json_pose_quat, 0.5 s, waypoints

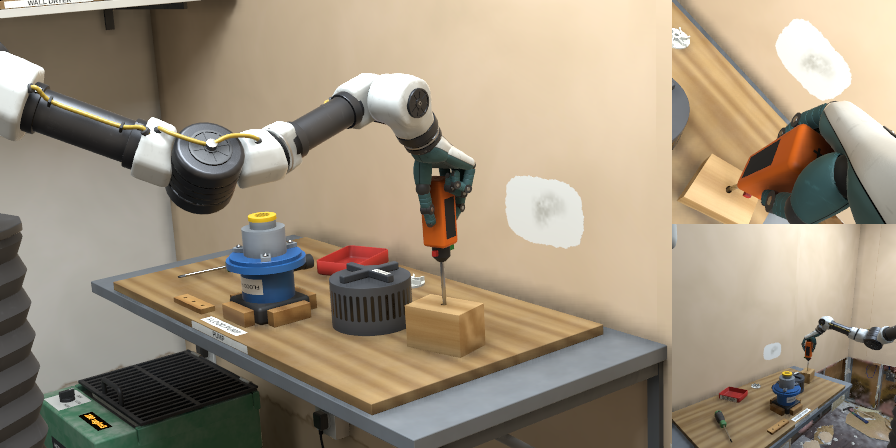R 484 -663 236, 0 0 -100, 96 -27 0, 36, tips 15 21 124, 25 72 125, 6 72 125, -10 43 56, -22 42 51. Base. Camera -1123 -1270 640, 87 43 -23, 43 -90 -7
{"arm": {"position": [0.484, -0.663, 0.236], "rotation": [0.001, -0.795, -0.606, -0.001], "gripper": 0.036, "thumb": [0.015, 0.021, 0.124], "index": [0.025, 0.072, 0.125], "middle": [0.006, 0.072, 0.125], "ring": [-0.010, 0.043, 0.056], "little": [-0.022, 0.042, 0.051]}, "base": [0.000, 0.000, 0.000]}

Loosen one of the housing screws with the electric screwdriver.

{"arm": {"position": [0.509, -0.597, 0.294], "gripper": 0.021, "thumb": [0.019, 0.062, 0.108], "index": [0.022, 0.050, 0.119], "middle": [0.005, 0.051, 0.117]}}
